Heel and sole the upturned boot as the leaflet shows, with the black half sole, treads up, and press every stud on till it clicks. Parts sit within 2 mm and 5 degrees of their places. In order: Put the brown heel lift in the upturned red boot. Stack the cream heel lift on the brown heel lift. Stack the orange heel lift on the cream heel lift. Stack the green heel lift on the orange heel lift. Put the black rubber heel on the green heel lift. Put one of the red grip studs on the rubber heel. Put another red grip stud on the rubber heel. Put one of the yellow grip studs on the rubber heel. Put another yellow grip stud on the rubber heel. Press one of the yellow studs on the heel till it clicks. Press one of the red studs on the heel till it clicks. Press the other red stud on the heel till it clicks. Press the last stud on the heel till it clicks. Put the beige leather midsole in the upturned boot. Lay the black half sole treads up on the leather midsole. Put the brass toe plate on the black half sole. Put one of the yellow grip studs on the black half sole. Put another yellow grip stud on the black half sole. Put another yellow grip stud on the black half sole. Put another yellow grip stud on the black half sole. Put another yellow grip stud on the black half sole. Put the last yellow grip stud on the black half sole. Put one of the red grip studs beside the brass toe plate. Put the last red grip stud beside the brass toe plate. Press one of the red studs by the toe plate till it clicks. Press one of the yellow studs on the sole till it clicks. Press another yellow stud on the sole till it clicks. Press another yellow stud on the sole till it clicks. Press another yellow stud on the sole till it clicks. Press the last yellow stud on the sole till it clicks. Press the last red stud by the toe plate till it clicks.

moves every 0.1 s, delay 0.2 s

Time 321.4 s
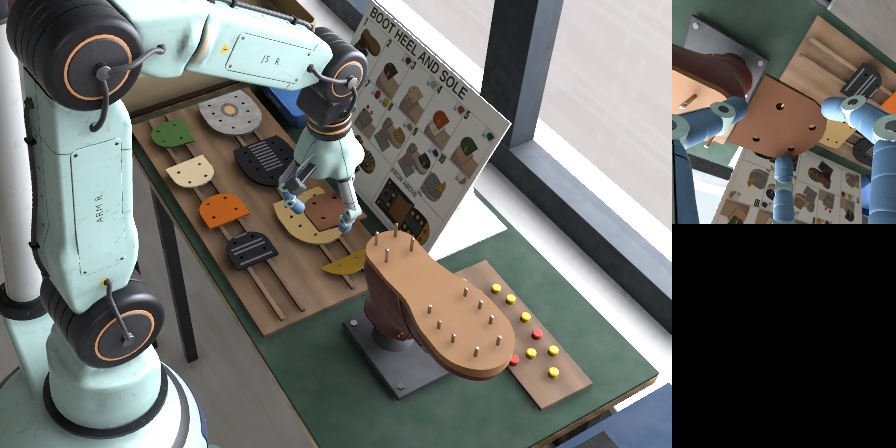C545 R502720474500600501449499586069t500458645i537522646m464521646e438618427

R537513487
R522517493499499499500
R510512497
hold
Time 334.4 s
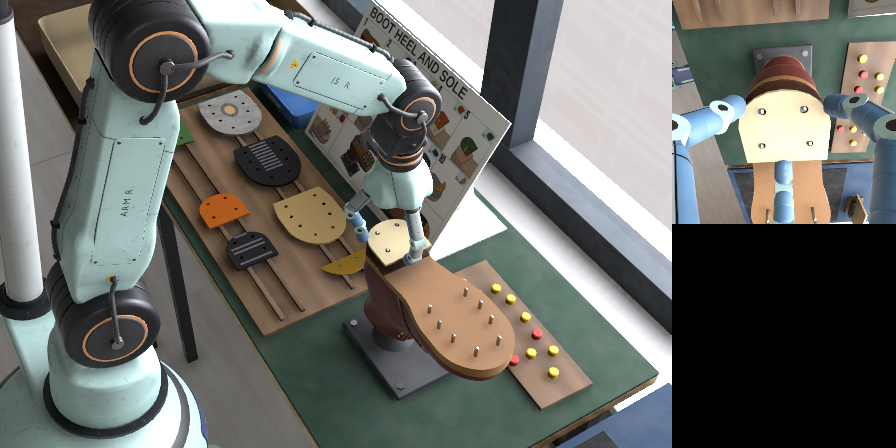C545 R522729467500600500600500494073t500456646i539522647m461522647e453622436

R500505500t500502500i497498500m503498500
Rt500499500i501501500m499500500
Rt500497500i503502500m497501500
Rt500495500i504503500m496502500
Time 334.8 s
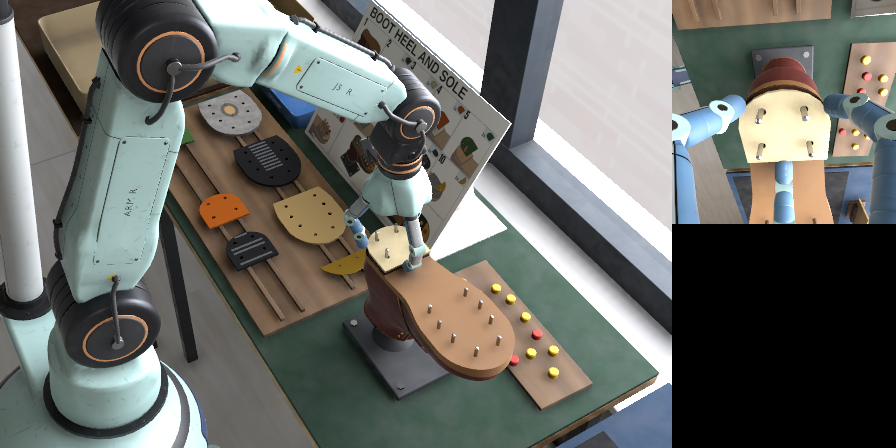C545 R522732467500600500600500494074t500455647i540523647m461522647e455623436

Rt500494500i504503500m496503500
Rt500496500i502501500
Rt500499500
R500499500m498502500
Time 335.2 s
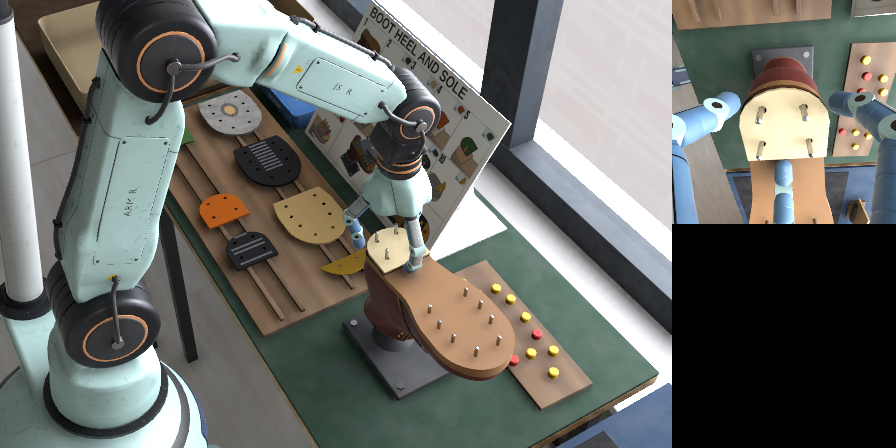C545 R522732467500600500600500494083t500450647i544525647m458524647e455623436

R500490500m498502500
R500480500t500498500i502501500m497502500
R497475503m498501500
R491476508
R480482519
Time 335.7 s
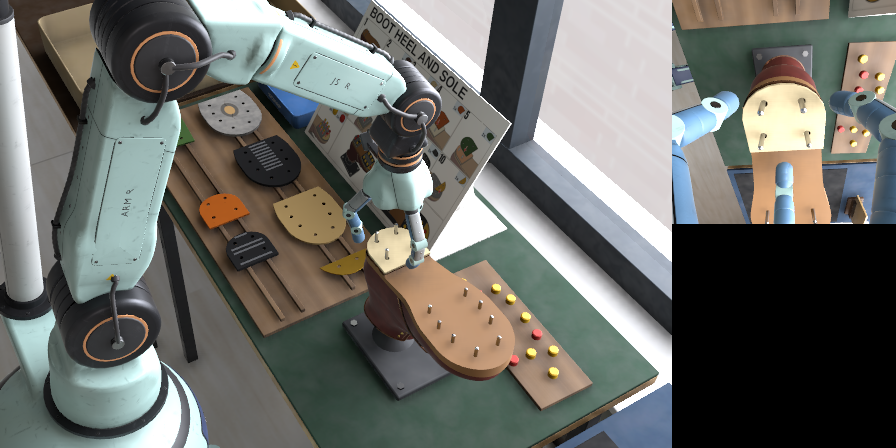C545 R522727467500600500600500494086t500449647i544525647m455526647e453622435

R468490529
R459499537
R455506541
R453512543501499501500
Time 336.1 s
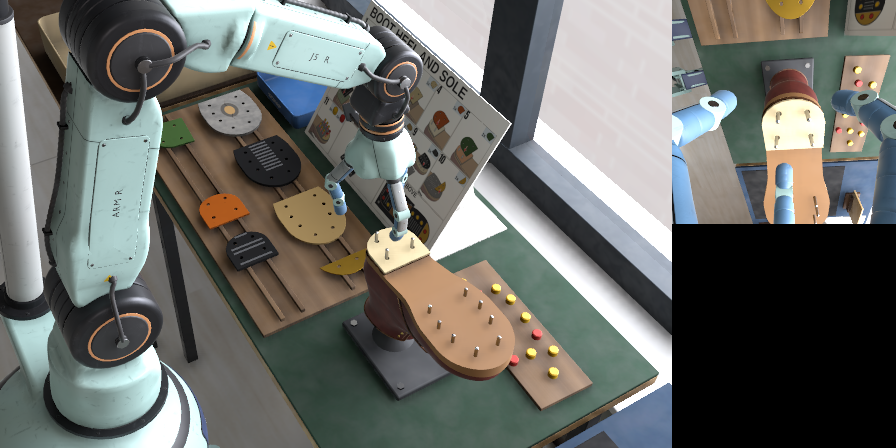C545 R514720475501600499600499494089t500448647i545526647m454527647e446620433

R453516543
R454520543
R455523542
R455525541
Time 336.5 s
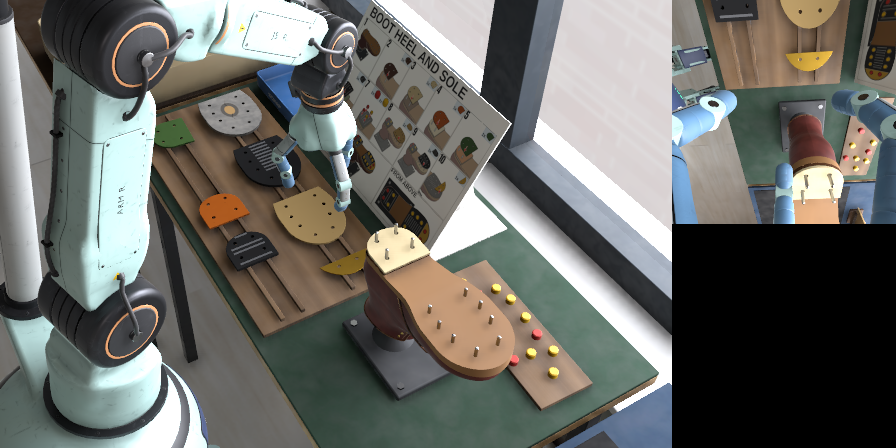C545 R494724493501600499600499494089t500448647i546526647m454527647e445620434

R455527541
R457530539501499501500
R458534539
R460537537
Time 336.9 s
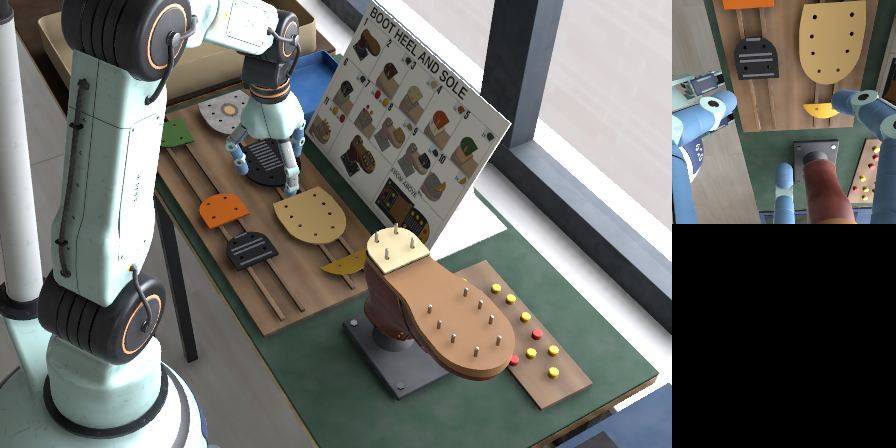C545 R475734511501600499600499494089t500448647i546526647m454527647e447622445

R463540534
R468544530
R475544523
R484538514
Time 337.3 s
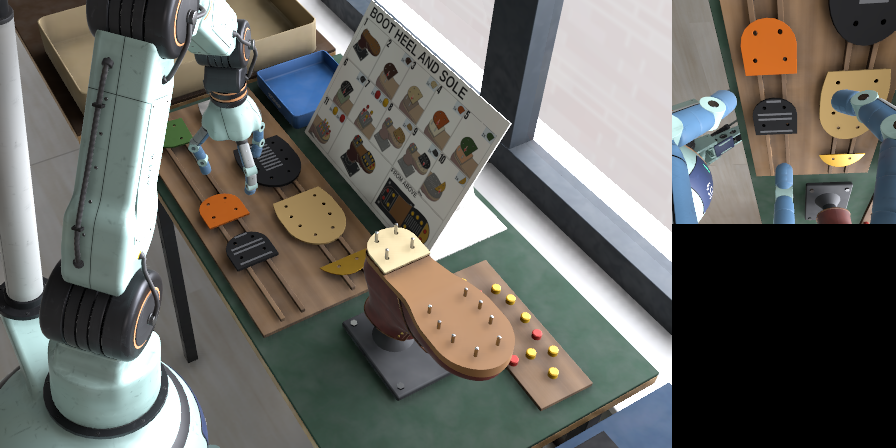C545 R458750526501600499600499495089t500448647i546526647m454527647e447629463

R493529507
R498516502
hold
hold
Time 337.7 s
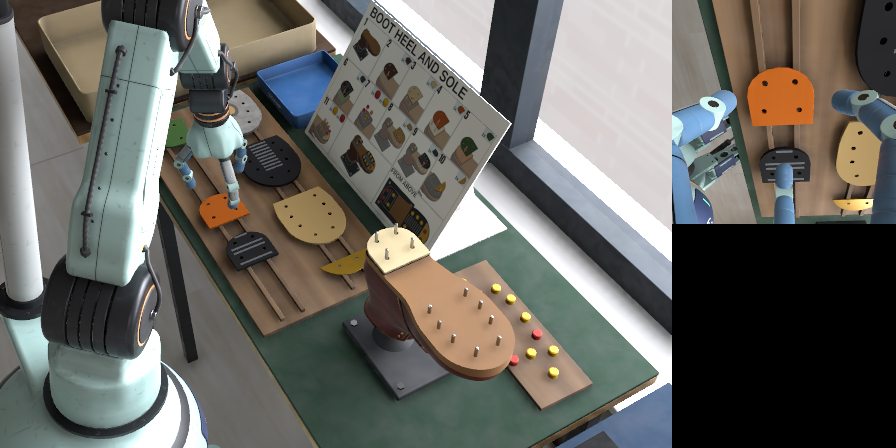C545 R450766533501600499600499495089t500448647i546526647m454527647e447637477

hold
R498513501
R496526501501500500500
R497529501
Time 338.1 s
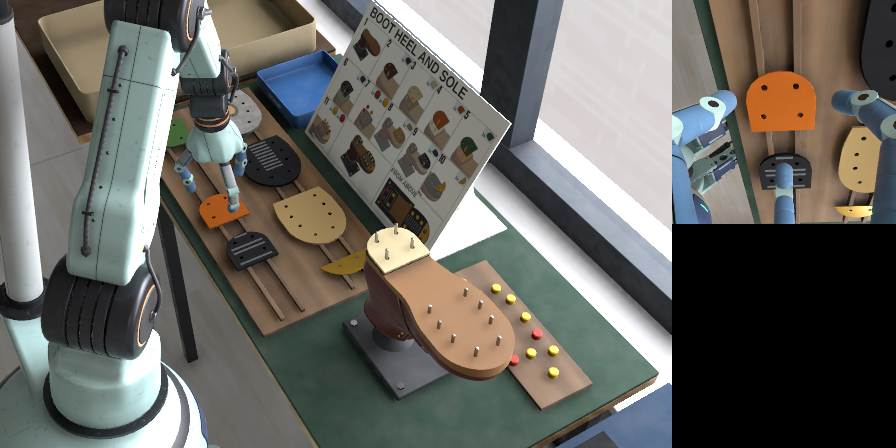C545 R450767533500600500600500495089t500448647i546526647m454527647e447638477

R499523500
R500514499
hold
hold
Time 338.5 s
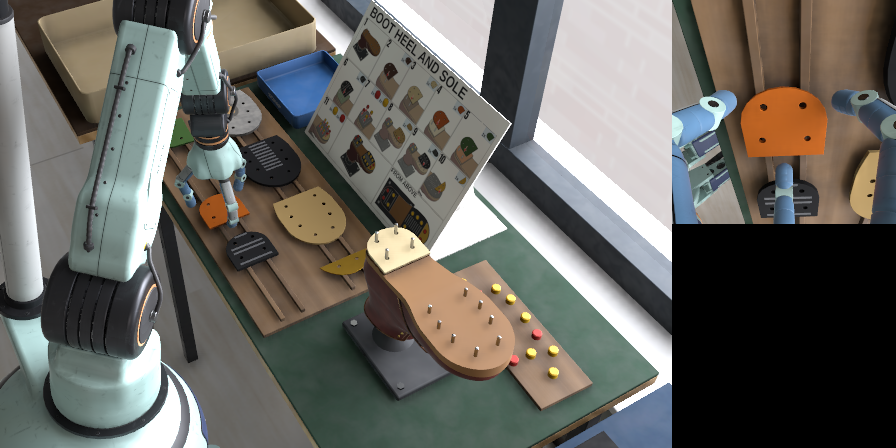C545 R449778534500600500600500495089t500448647i546526647m454527647e447643484

Rt500505500i496498500m504497500
hold
Rt500505500i496498500
Rt500505500i496498500m504498500
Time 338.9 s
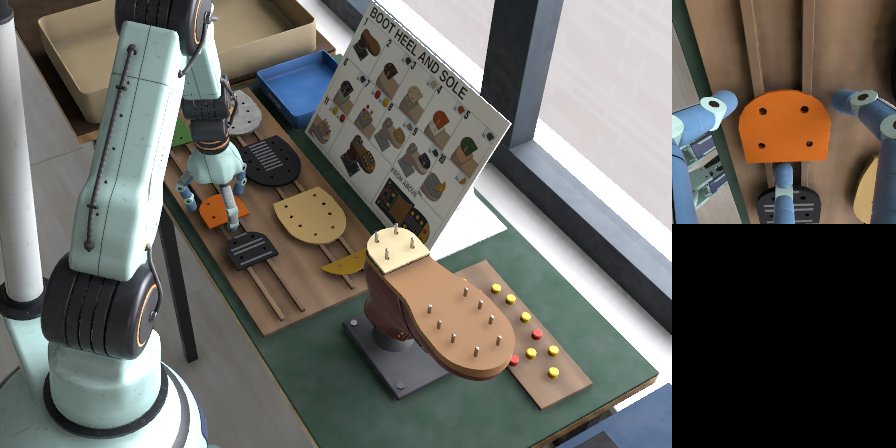C545 R449779533500600500600500495086t500450647i544525647m456526647e448644484

Rt500505499i496498500m504498500
Rt500505498i496498499m504498499
Rt500504497i496497497m504498497
Rt500502500i496497499m504498499
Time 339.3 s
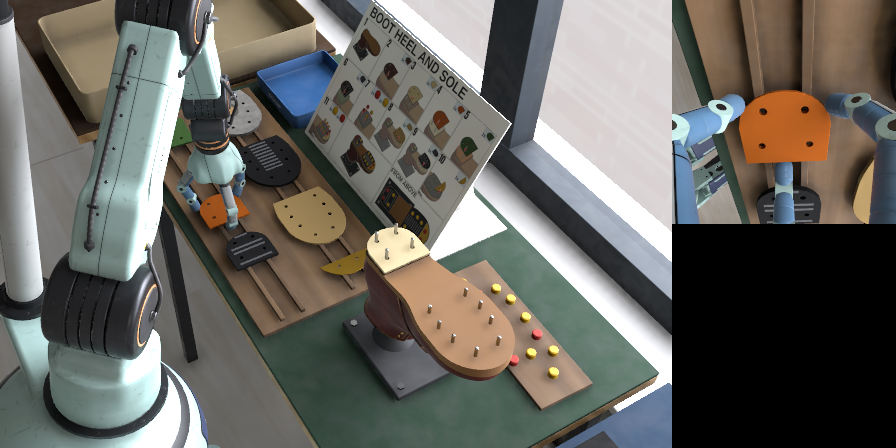C545 R449779534500600500600500495077t500455647i541524647m459523647e448644484

Rt500506500i492495499m508495499
Rt500509500i488494499m512493499
hold
hold
